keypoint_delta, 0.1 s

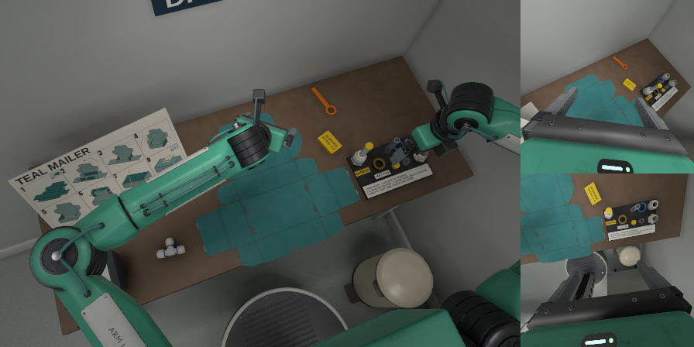R 433 784 354, 0 100 0, 93 0 36, 110. L 85 819 431, 30 73 62, 93 -7 -36, 110. Base. Camera 1163, 7 94 34, 100 -8 0

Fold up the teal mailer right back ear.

R500500500 L480523487478527492464546425 B500500500
